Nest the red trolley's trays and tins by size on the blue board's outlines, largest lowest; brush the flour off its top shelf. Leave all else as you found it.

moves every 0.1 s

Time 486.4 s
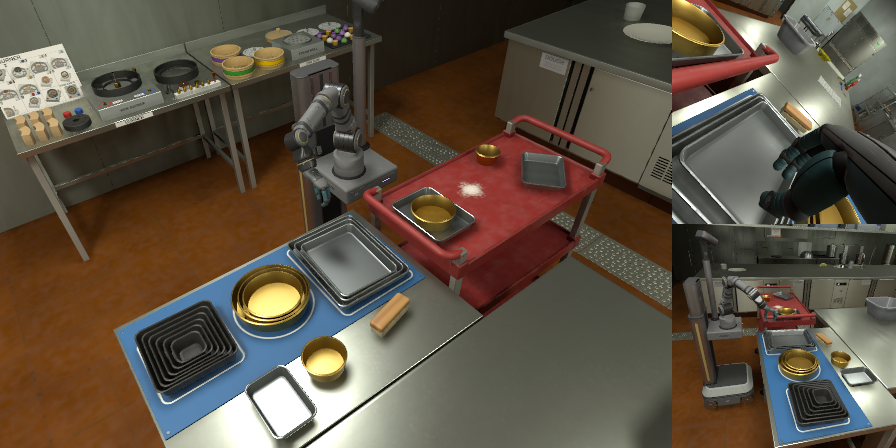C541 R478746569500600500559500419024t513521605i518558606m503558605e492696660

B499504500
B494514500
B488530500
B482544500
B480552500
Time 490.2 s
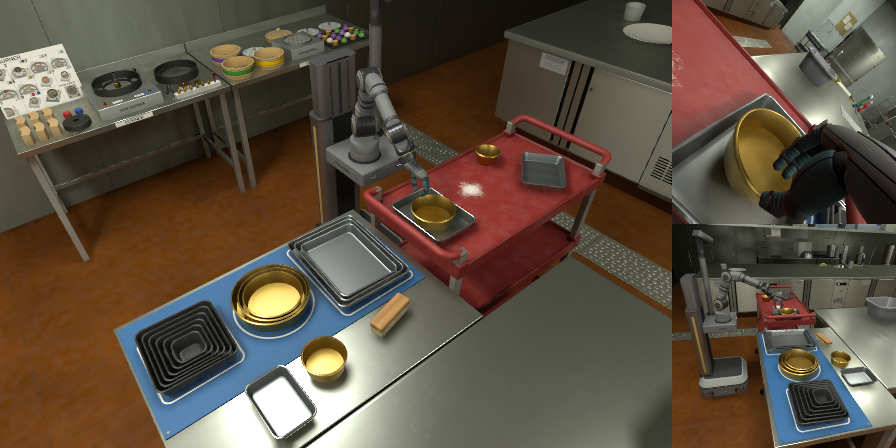C541 R564758593503600496558495419024t513521605i518558606m503558605e524695688

R501522497
R501525498
R502524497
R503522496
R504520495
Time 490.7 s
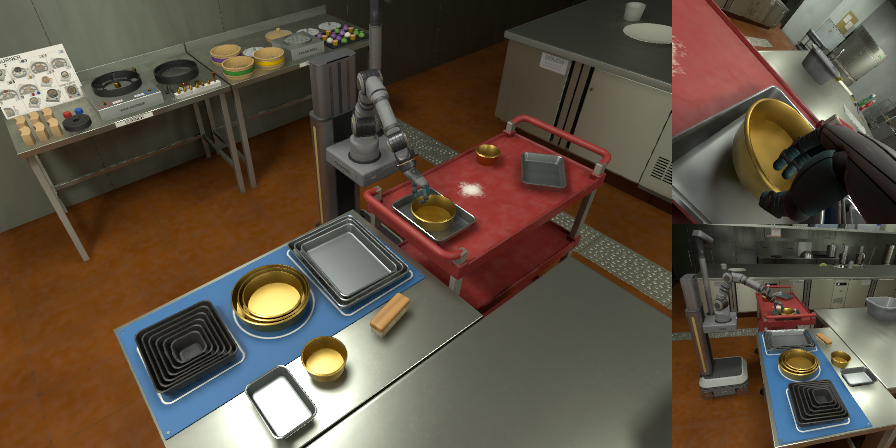C541 R565766592503600496558495419024t513521605i518558606m503558605e525697685

R504518495
R503513496
hold
hold
hold
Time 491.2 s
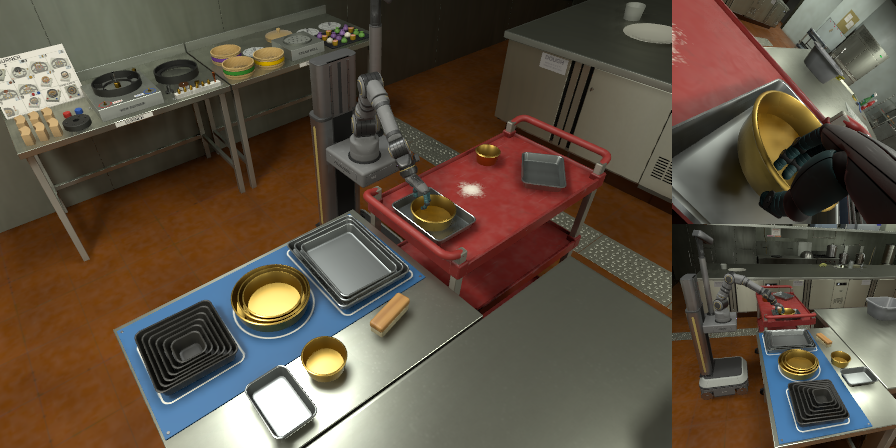C541 R566771591503600496558495419024t513521605i518558606m503558605e525698682

hold
Rt501514499i500492500m500490500
Rt502515499i500483495m501484493
Rt502515499m501484493
Rt501510499i499484493m501485491
Rt501509498i498485491m501486490
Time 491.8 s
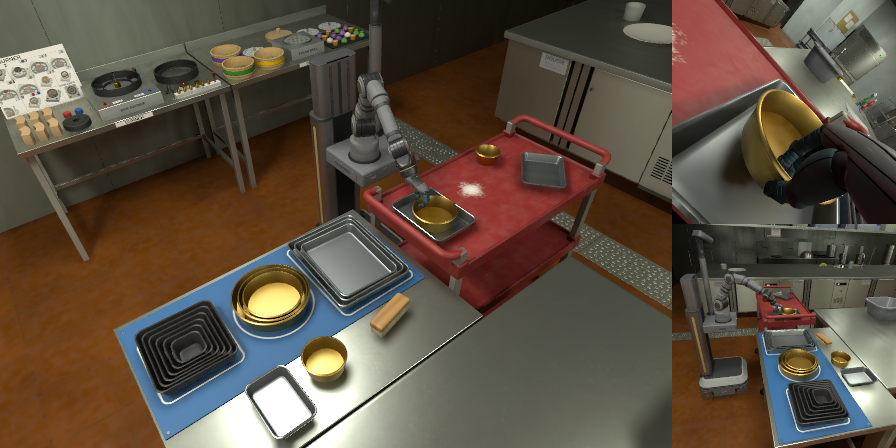C541 R566771591503600496558495419000t514531605i518543602m504544600e525698682

Rt501513496i498485491m500487490
Rt501519493i499486491m500489491
Rt501524491i499486490
Rt500528489
Rt500531486m501493494
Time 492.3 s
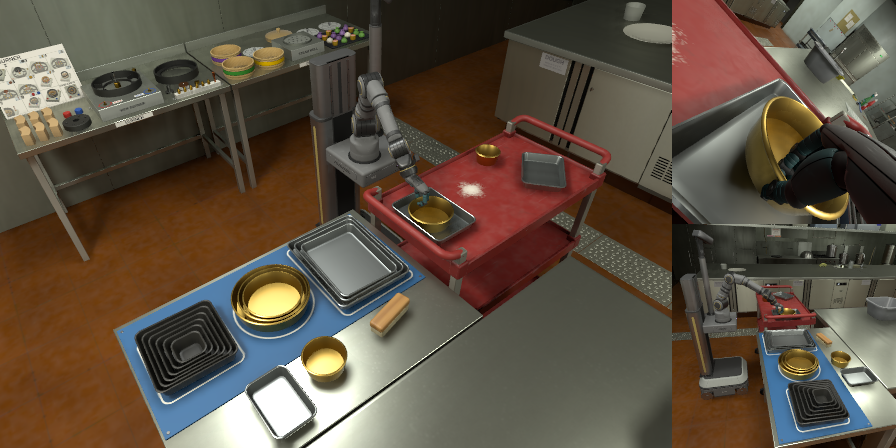C541 R566771591503600496558495419000t514528606i517538599m504538596e525698682

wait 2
R500489499
R500478499500500501500
R500462499
R500451500501500501500
R500440500t497511496
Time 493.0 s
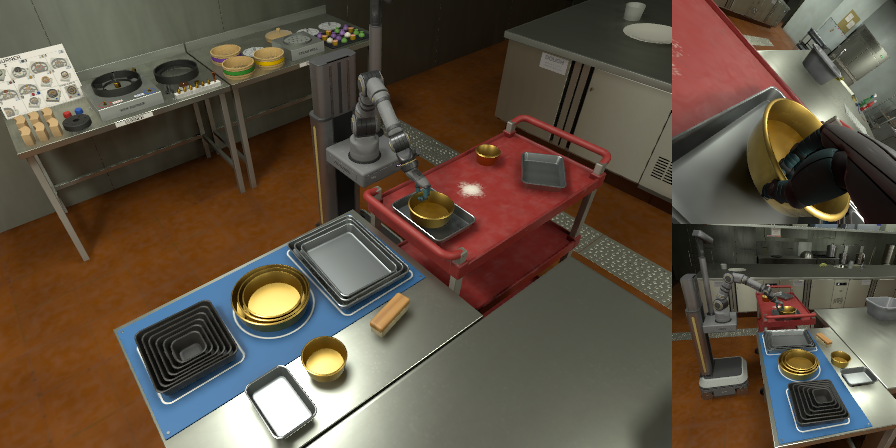C541 R566763590502600496558496419000t514529606i516539599m504538596e525697684

R500434500t498517493
R500438500501500501500t499522490
R500449500t500530487
R500467500t500532485
R500482500
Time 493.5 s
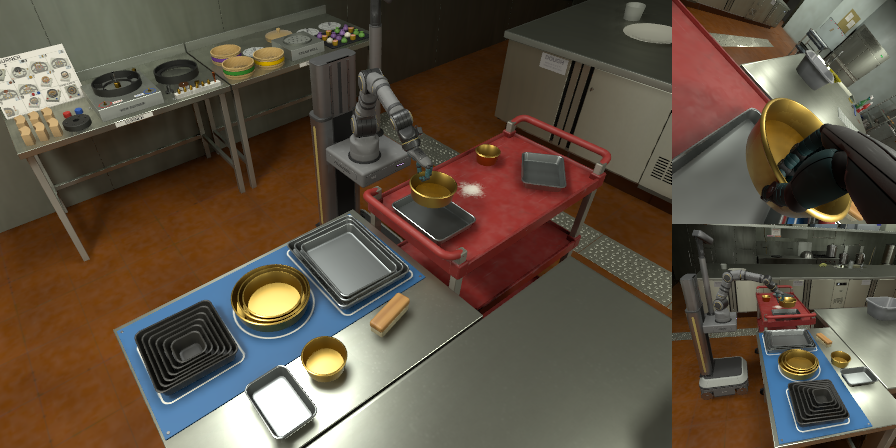C541 R566743591501600498558498419000t514527605i517537599m504537595e526696686

hold
hold
hold
hold
hold
B500496500
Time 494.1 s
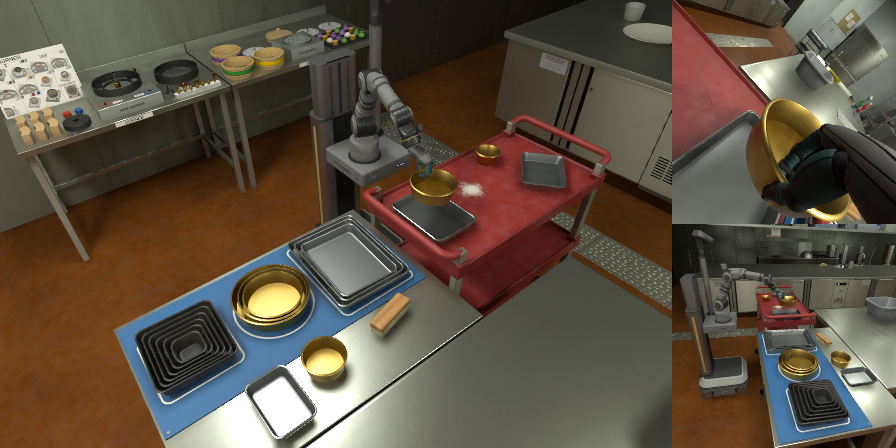C541 R566741591501600498558498419000t514527605i517538599m504537595e526696686

B499489500
B498480500
B497472500
B497464500
B496457500
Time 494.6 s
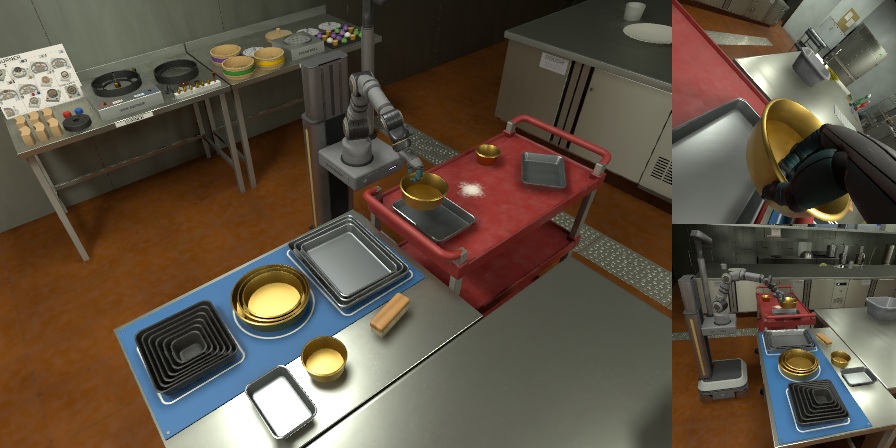C541 R557741586501600498558498419000t514527605i517538599m504537595e517696681

B495450499
B494443499
B494437500
B494432500
B493429500
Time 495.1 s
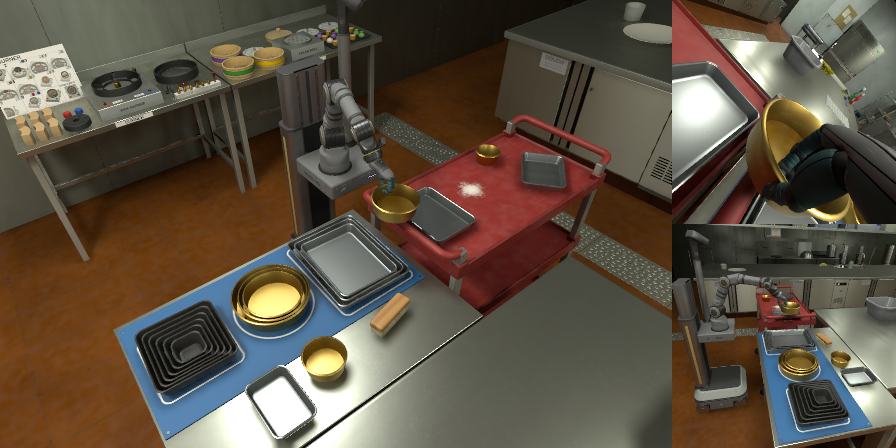C541 R532741571501600498558498419000t514527605i517538599m504537595e492696666

B493426499
B493424500
B493422500
B492421500
B492422499
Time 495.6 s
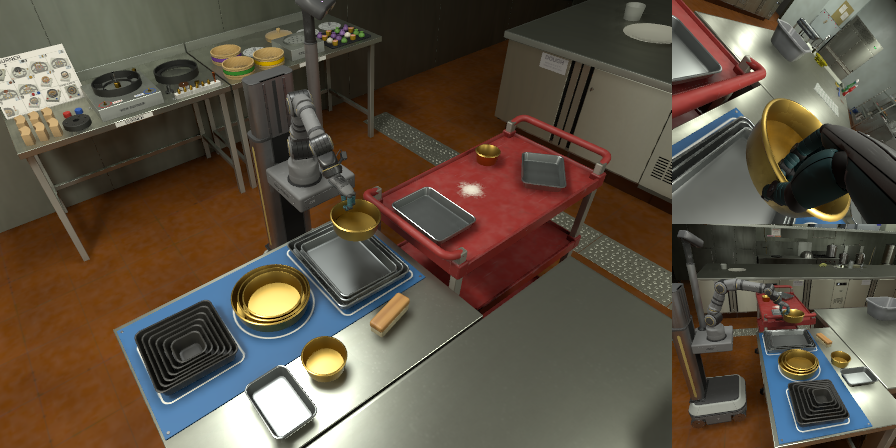C541 R496741550501600498558498419000t514527605i517538599m504537595e459696647

B493424499
B493427500
B493430500
B494434500
B495439499
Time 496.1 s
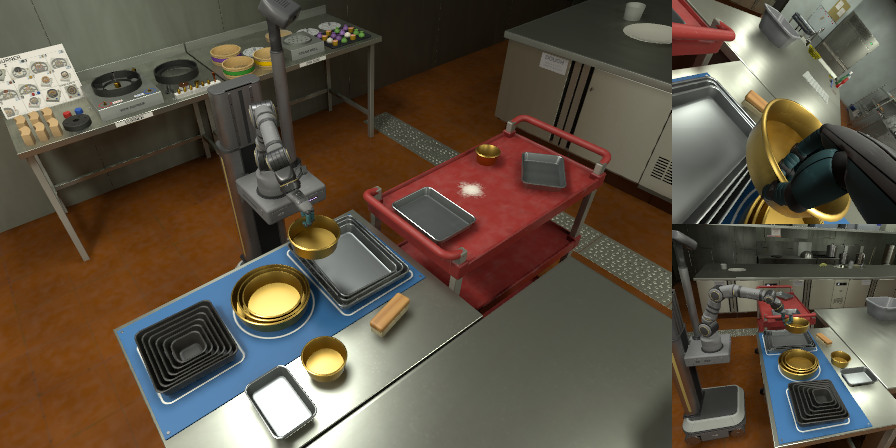C541 R465741532501600498558498419000t514527605i517538599m504537595e428696629

B495445500
B495451500
B496459500
B497466499
B497475500
